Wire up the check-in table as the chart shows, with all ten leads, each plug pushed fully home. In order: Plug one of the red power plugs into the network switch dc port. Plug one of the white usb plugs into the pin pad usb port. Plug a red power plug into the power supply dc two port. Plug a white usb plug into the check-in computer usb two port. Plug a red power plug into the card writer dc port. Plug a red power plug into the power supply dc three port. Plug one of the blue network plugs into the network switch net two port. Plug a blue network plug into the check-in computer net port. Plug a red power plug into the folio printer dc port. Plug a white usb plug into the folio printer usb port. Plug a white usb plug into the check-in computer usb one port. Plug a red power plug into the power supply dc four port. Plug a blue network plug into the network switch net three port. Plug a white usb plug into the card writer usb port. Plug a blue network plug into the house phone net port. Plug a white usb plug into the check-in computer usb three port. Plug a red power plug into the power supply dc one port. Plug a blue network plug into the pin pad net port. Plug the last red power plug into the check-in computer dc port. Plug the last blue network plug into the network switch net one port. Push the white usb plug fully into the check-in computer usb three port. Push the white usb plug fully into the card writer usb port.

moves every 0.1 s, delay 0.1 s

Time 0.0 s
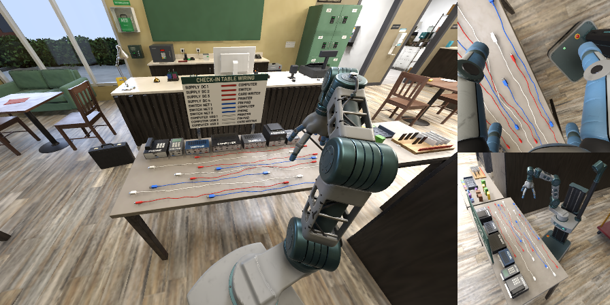C540 R584597368500600500414500449161t500407658i593500658m500593658r407500658e564553302 E469540

hold
R500497500
R500490500e500491500
R500485500e500483499
R500484500e500481499
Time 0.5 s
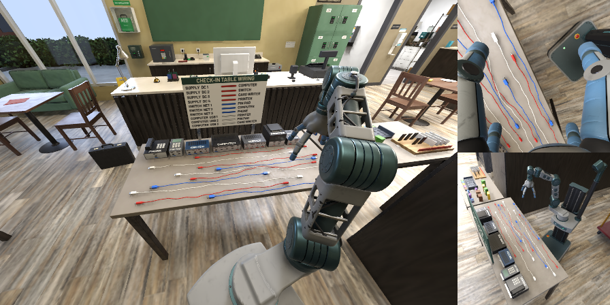C540 R584597368500600500414500449161t500407658i593500658m500593658r407500658e564553303 E469540

R500490500e500488500
R500496500
hold
hold
Rt500504500i501500499m500501499r499500499
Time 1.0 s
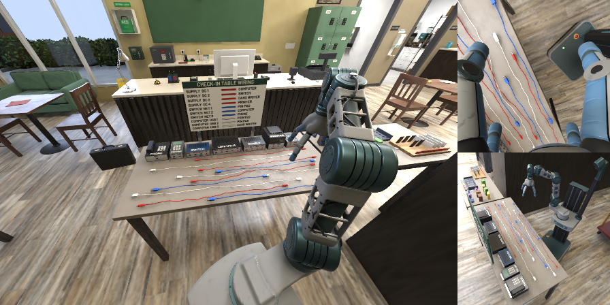C540 R584597368500600500414500449161t500407658i593500658m500593658r407500658e564553302 E469540

Rt500523506i485500505m500485505r515500505
Rt500526506i485500505m500485505r515500505
Rt500526504i485500504m500485504r515500504
Rt500527501i485500503m500485503r515500503
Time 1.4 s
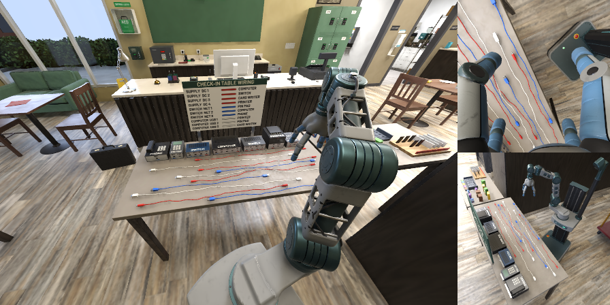C540 R584597368500600500414500449129t500433663i580500662m500580662r420500662e564553302 E469540

Rt500526499i485500503m500485503r515500503
Rt500526497i485500502m500485502r515500502
Rt500519495i485500501m500485501r515500501
Rt500514495i485500501m500485501r515500501
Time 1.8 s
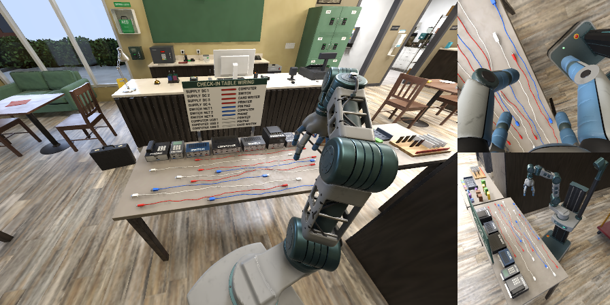C540 R584597368500600500414500449075t500467660i561500664m500561664r439500664e564553302 E469540

Ri485500500m500485500r515500500
Ri485500499m500485499r515500499
Ri487500499m500487499r513500499
Ri489500498m500489498r511500498 B500500501
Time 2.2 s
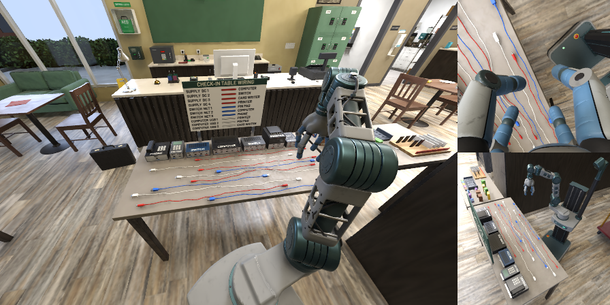C540 R584597368500600500414500449055t500471658i546500664m500546664r454500664e564553302 E469540

Ri492500498m500492498r508500498 B504500508
Ri494500498m500494498r506500498 B512500521
R498500502i494500498m500494498r506500498 B520501536
Ri494500498m500494498r506500498 B527501550
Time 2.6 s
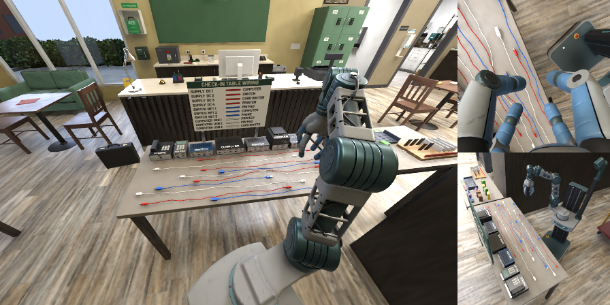C540 R584597368500600500414500449047t500472658i537500662m500537662r463500662e564553302 E469540

R498500501i495500498m500495498r505500498 B532502559
Ri496500498m500496498r504500498 B536502566
Ri496500498m500496498r504500498 B538503570
Ri496500498m500496498r504500498 B539503571
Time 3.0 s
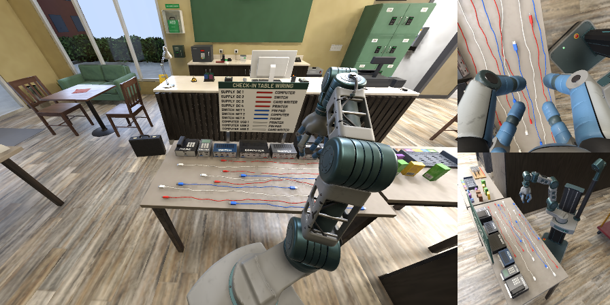C540 R584597369500600500414500449041t500472658i532500660m500531660r469500660e564553302 E469540

Ri497500498m500497498r503500498 B538502567
B535502560
B530502553
B523501542
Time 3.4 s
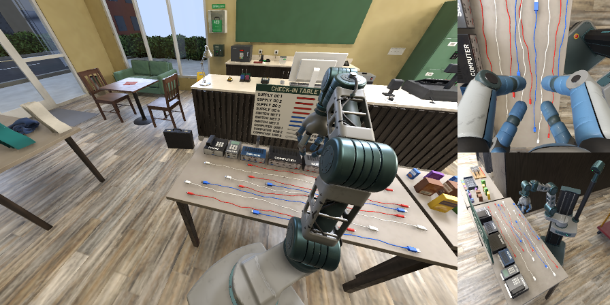C540 R584597368500600500414500449038t500472658i528500658m500528658r472500658e564553302 E469540

B516501527
B508500513
R502500499 B508500497
B519500479
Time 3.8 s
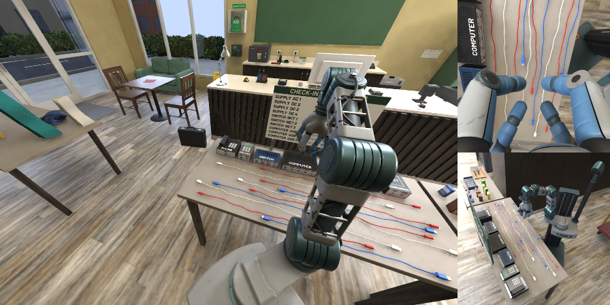C540 R584597369500600500414500449038t500472658i528500658m500528658r472500658e564553303 E469540

B534499463
R498501503 B543498454
B543498455
B533499466
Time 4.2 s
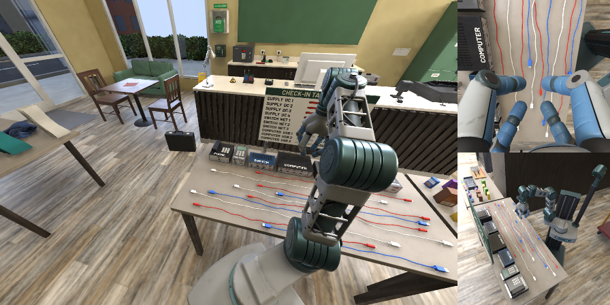C540 R585598368500600500414500449038t500472658i528500658m500528658r472500658e565553302 E469540

B517500483
R500499498
hold
hold
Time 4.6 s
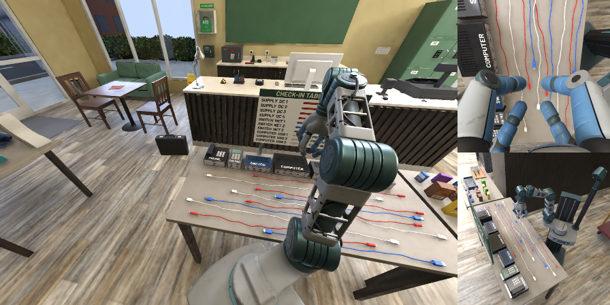C540 R584597368500600500414500449038t500472658i528500658m500528658r472500658e564553303 E469540

hold
hold
hold
hold
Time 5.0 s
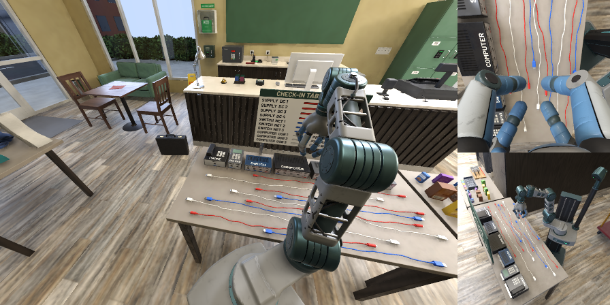C540 R584597368500600500414500449038t500472658i528500658m500528658r472500658e564553302 E469540

hold
E488507
E462523
E434540
E418550
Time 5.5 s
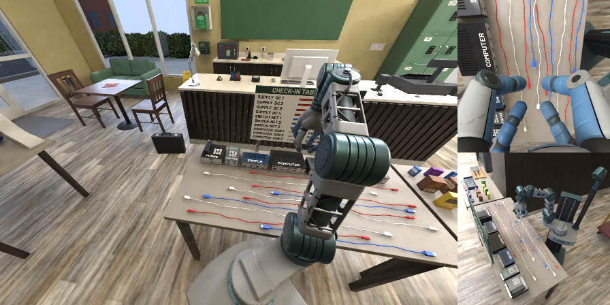C545 R565596378500600500421500438038t500472658i528500658m500528658r472500658e554552310 E462544

E424547
E449531
hold
hold
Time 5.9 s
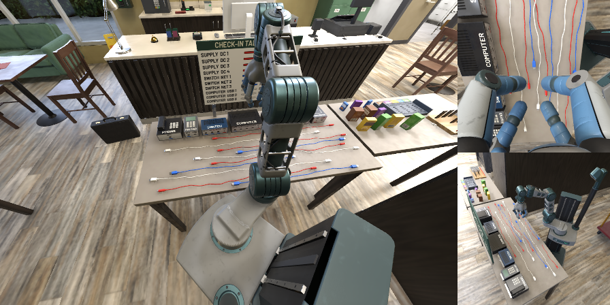C554 R524592391500600500440500420038t500472658i528500658m500528658r472500658e531548323 E447554

hold
hold
hold
hold
R489508499
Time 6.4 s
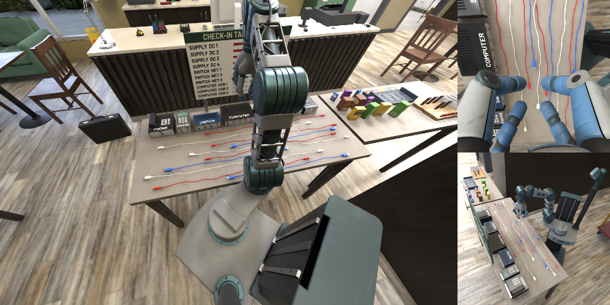C554 R522592392500600500441500419038t500472658i528500658m500528658r472500658e530548323 E446554

R477517497500501500500
R465525495500502500500
R458531494500502500500
R453535494500502500500
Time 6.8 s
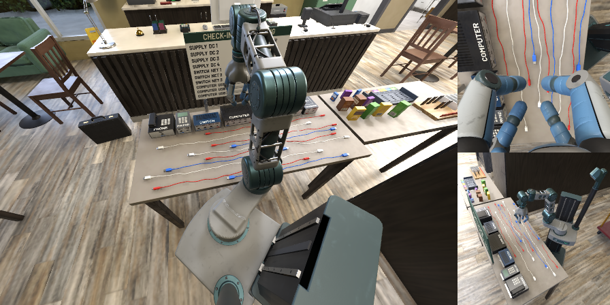C554 R509602390500600500439500421038t500472658i529500658m500528658r472500658e527547321 E446554

R450537494500502500500
R448538493500503500500
R448538493
R448538493500502501500
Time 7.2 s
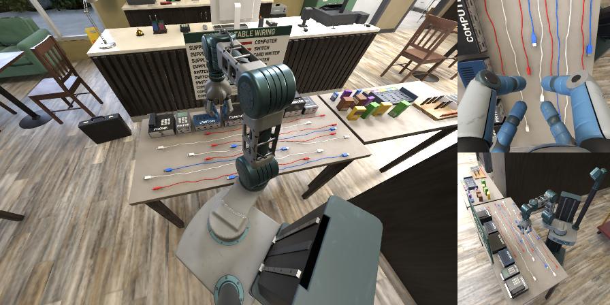C554 R485620387501600499436500423038t500472658i529500658m500528658r472500658e521548324 E446554

R448538493500503501500
R449538493501503501500
R450537493501502501500
R454534494500502501500
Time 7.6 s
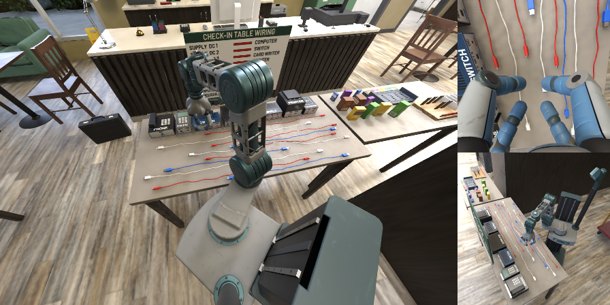C554 R464636384501600500433500426038t500472658i529500658m500528658r472500658e510549331 E446554

R459530495500502501500
R467525496
R475518497500501501500
R486510498
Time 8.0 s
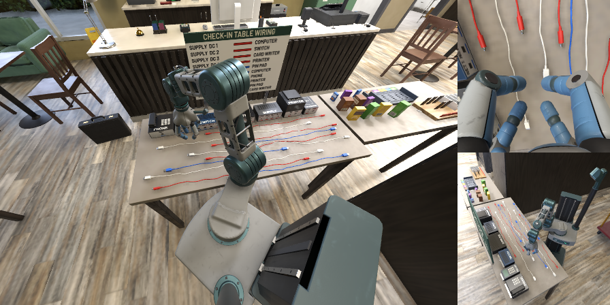C554 R452646383500600500432500427038t500472658i529500658m500528658r472500658e499552337 E446554

hold
hold
hold
R509505508500498500500
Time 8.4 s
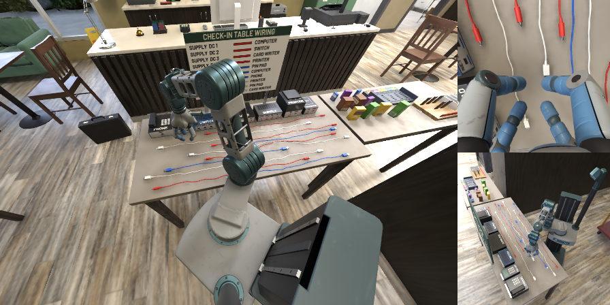C554 R450646383500600500431500427038t500472658i529500658m500528658r472500658e498552337 E446554

R518512516500497500500e507506508
R528518523500495500500
R533521527501494500500
R535523530501494500500
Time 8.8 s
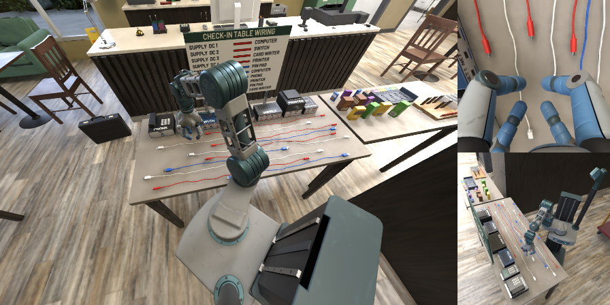C554 R463654393500600500437500422038t500472658i529500658m500528658r472500658e501554342 E446554

R536523531500493500500
R533521527500494500500
R527518523501495500500
R520513517501496500500
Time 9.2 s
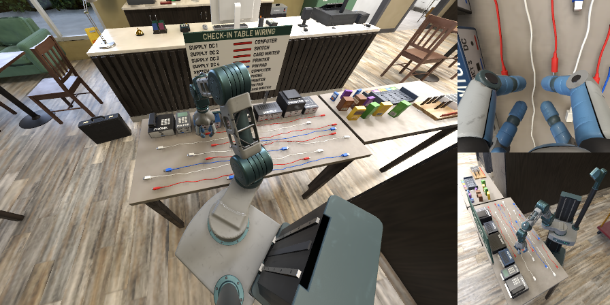C554 R474662403500600499444499417038t500472658i529500658m500528658r472500658e504559350 E446554

R514509513
R508505506501499500500
hold
hold
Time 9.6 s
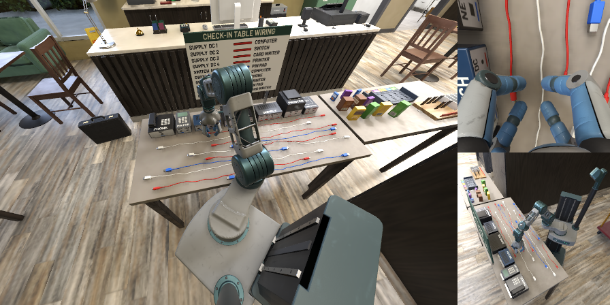C554 R479665406500600500446500416038t500472658i529500658m500528658r472500658e506560352 E446554

hold
Rt500487500
Rt500481503
Rt500475504
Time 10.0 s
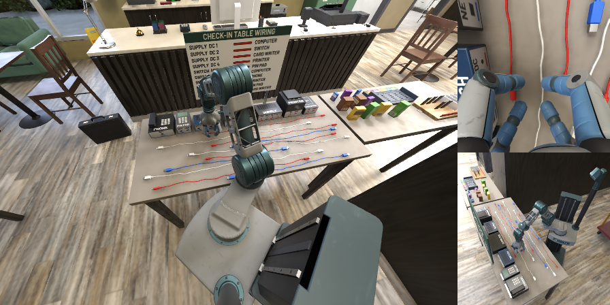C554 R479665406500600500446500416049t500461658i529500658m500528658r472500658e506560352 E446554

Rt500474502
Rt500474500
Rt500478499
Rt500484499
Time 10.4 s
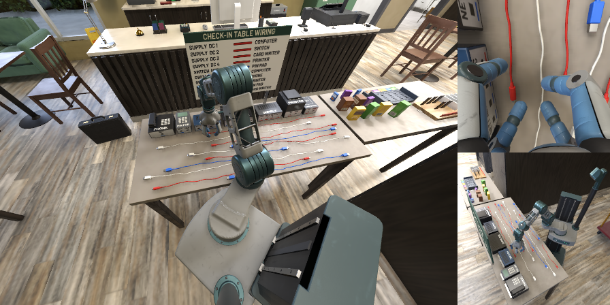C554 R479665406500600500446500416081t500429661i529500658m500528658r472500658e506560352 E446554

Rt500487499
Rt500489499
Rt500490498
Rt500490498
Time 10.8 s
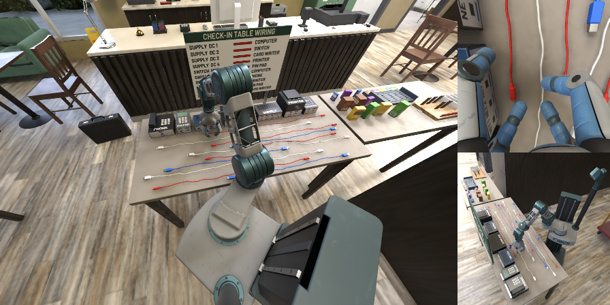C554 R479665406500600500446500416097t500412659i529500658m500528658r472500658e506560352 E446554

hold
R499500499
R492501490499500503500
R484502478498500505500
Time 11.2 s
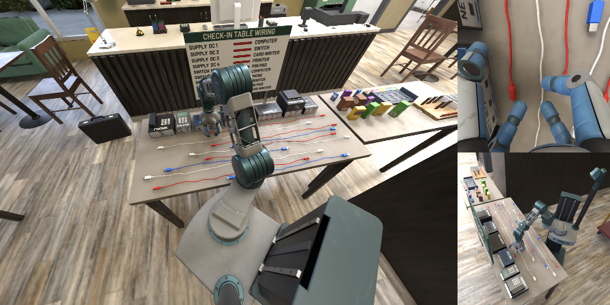C554 R476665403497600499446498416103t500406658i529500658m500528658r472500658e506560351 E446554

R478502469498500508500
R475503465498500509500
R476503466498500509500e505496487
R479504471498500507500
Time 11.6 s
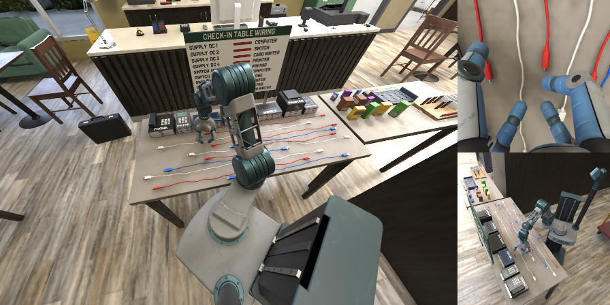C554 R466666389486599497446490416103t500407658i529500658m500528658r472500658e507557346 E446554

R485509479499500505500
R490514486
R495515493
R498512497
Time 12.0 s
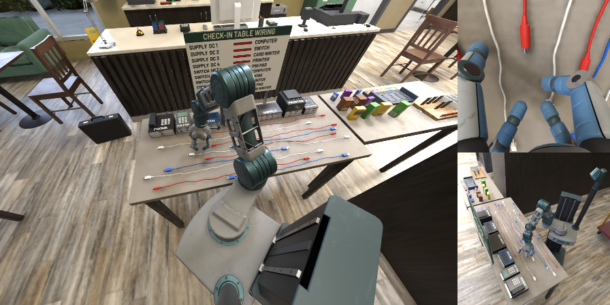C554 R462671384483598497447488416103t500407658i529500658m500528658r472500658e505558345 E446554

R501507495
R502503492
R502500491
R502498492
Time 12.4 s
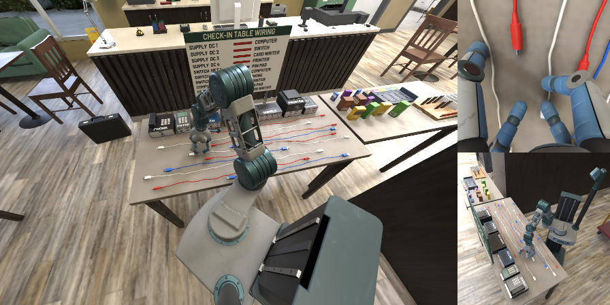C554 R463673382483598497447488416103t500406658i529500658m500528658r472500658e505557345 E446554

R501488497
R500479503
R497484513
R494494523
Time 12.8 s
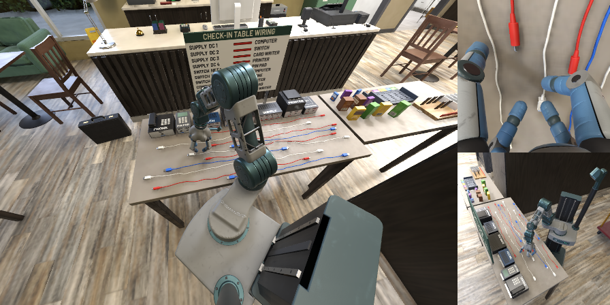C554 R462667383483598497447488416103t500406658i529500658m500528658r472500658e507555343 E446554

R492499530
R492500533
R493501531
R494503527
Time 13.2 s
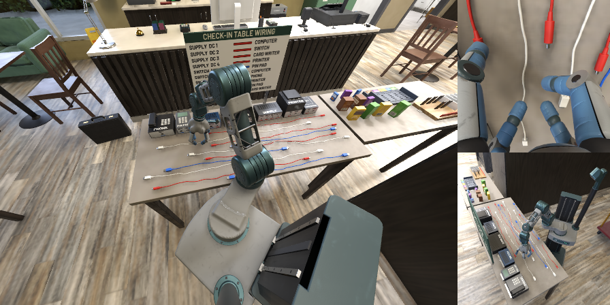C554 R460667396483598496447487416103t500406658i529500658m500528658r472500658e503560351 E446554

R496508518
R498513509
R499514504
R500511500
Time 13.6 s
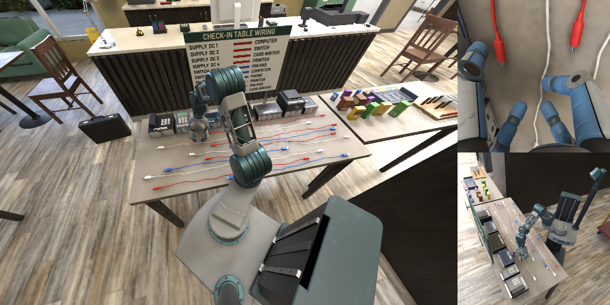C554 R458672401483598496447487416103t500406658i529500658m500528658r472500658e500564356 E446554

R501506493
R503502486
R504499482
R505499480
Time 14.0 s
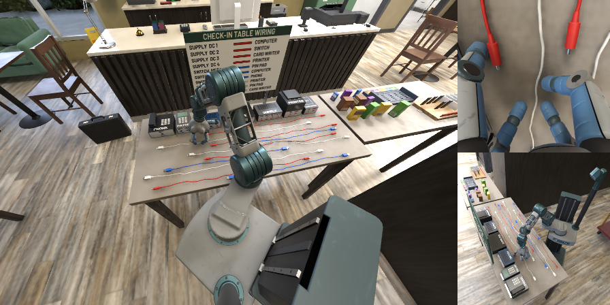C554 R459673396483598497447488416103t500406658i529500658m500528658r472500658e501562353 E446554

R504500483
R503498488
R502489497
R505480504499500499500
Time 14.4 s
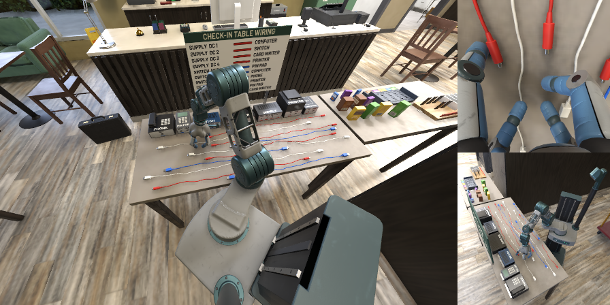C554 R461671391483598497447488416103t500406658i529500658m500528658r472500658e503559350 E446554

R517481516500500496500
R528489524501500493500e508501503
R531494526502500491500e506505505
R529496522502500491500
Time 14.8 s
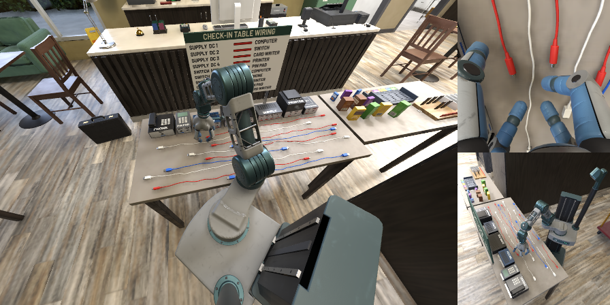C554 R472665401493600498446495416103t500406658i529500658m500528658r472500658e506559350 E446554

R522498517502500492500
R516499513501500494500
R509499507501500496500
hold
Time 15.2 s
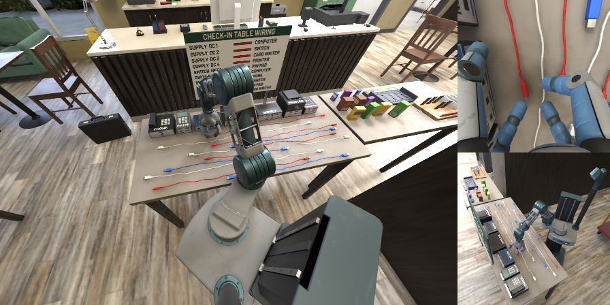C554 R479665405500600500445500416103t500406658i529500658m500528658r472500658e506560352 E446554

hold
R499500500
hold
hold
Rt500503500
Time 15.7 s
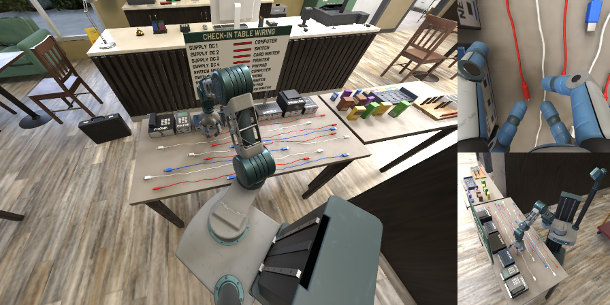C554 R478665405500600500446500416102t500407658i529500658m500528658r472500658e506560352 E446554

Rt500522506
Rt500526507
Rt500526505
Rt500527502
Rt500527500
